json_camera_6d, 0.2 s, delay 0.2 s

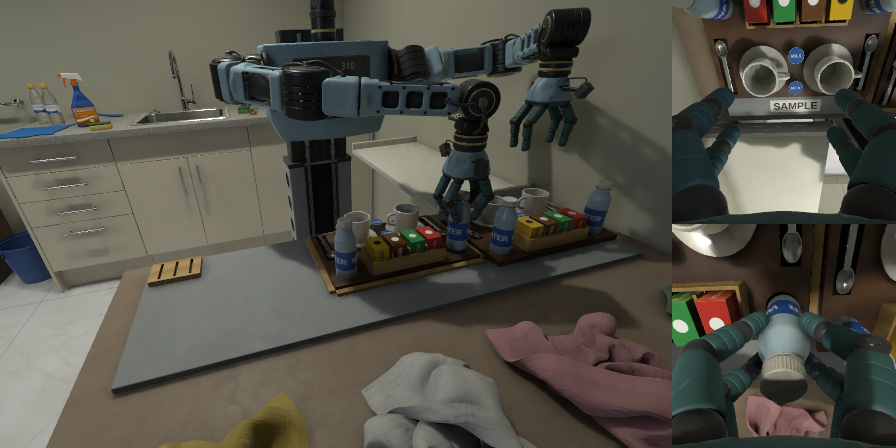R 258 -24 700, 5 89 45, 96 -16 22, 22, tips 19 -19 130, 19 19 130, -19 18 130, -19 -19 130. L 457 -188 762, 4 89 45, -97 15 -21, 79, tips 19 48 131, 19 -47 132, -19 -48 131, -19 48 131. Base. Camera 420, -4 -89 -45
{"right": {"position": [0.258, -0.024, 0.700], "rotation": [-0.271, -0.425, 0.864, 0.962, -0.161, 0.222], "gripper": 0.022, "thumb": [0.019, -0.019, 0.130], "index": [0.019, 0.019, 0.130], "middle": [-0.019, 0.018, 0.130], "ring": [-0.019, -0.019, 0.130]}, "left": {"position": [0.457, -0.188, 0.762], "rotation": [0.254, 0.428, -0.867, -0.966, 0.153, -0.208], "gripper": 0.079, "thumb": [0.019, 0.048, 0.131], "index": [0.019, -0.047, 0.132], "middle": [-0.019, -0.048, 0.131], "ring": [-0.019, 0.048, 0.131]}, "base": [0.000, 0.000, 0.000]}

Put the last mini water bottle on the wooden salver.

{"right": {"position": [0.257, -0.014, 0.703], "rotation": [-0.280, -0.432, 0.857, 0.959, -0.166, 0.229], "gripper": 0.007, "thumb": [0.019, -0.015, 0.129], "index": [0.019, 0.011, 0.128], "middle": [-0.019, 0.011, 0.128], "ring": [-0.019, -0.010, 0.127]}, "left": {"position": [0.457, -0.188, 0.762], "rotation": [0.254, 0.428, -0.867, -0.966, 0.154, -0.207], "gripper": 0.079, "thumb": [0.019, 0.048, 0.132], "index": [0.019, -0.047, 0.131], "middle": [-0.019, -0.048, 0.131], "ring": [-0.019, 0.048, 0.131]}, "base": [0.000, 0.000, 0.000]}
